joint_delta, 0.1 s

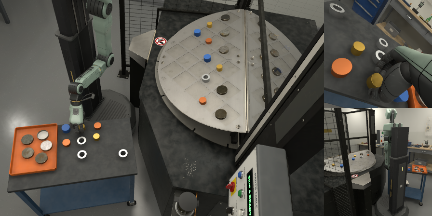R joints 90 -6 111 15 -71 -25, 144 -438 752, 0 0 -100, 40 -92 0, 46, tips 20 22 149, 31 88 150, 8 87 150, -13 48 80. Torso joints 624. Base. Camera 842 -1142 2292, -15 56 -81, 92 39 9

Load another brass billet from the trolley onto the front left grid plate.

R499497492500513497491t500504500i500493500m500494500r500500499 B500500500
